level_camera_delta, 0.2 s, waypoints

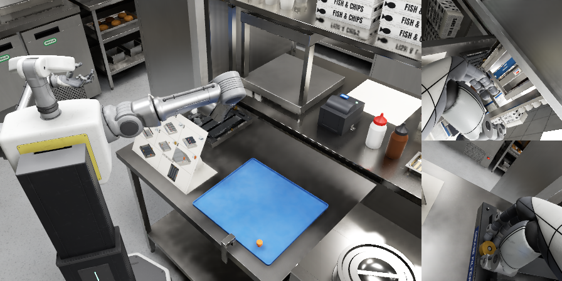R -123 1189 1495, 0 100 0, -42 0 91, 22, tips 15 31 135, 26 69 135, 7 69 136, -11 46 60. L -657 903 1641, 77 -62 11, -61 -78 -13, 50, tips 13 -17 134, 26 -84 135, 7 -84 135, -11 -44 71. Base. Camera 2113, -3 65 76, 100 5 0

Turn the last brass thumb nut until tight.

R499486500500474500499t500501500i500501500m500500500r500500500 L500500500500500500500t500500500i500499500m500499500r500500500 B500500500
